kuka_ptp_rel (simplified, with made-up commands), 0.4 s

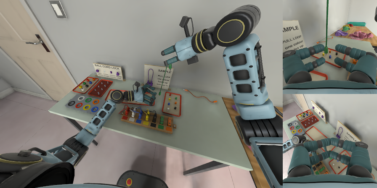R joints 71 17 -34 101 61 -91 101, 544 1 332, 51 60 -62, 76 -65 -1, 0, tips 19 -3 109, 19 6 111, -19 5 110, -19 -6 110. L joints 15 21 -18 103 94 -49 29, 526 19 129, 39 -92 -3, -92 -39 0, 21, tips 19 19 109, 19 -19 109, -19 -19 109, -19 19 109. Torso joints 589. Base. Camera 131 18 512, 69 16 -71, 22 -97 0

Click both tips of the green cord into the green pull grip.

R: PTP_REL {A1 0.40, A2 -0.08, A3 -0.49, A4 -0.09, A5 0.18, A6 0.07, A7 0.18}
L: PTP_REL {A1 1.56, A2 -1.44, A3 -1.47, A4 -1.56, A5 -1.28, A6 0.79, A7 0.39}
L: GRIP(20.9)
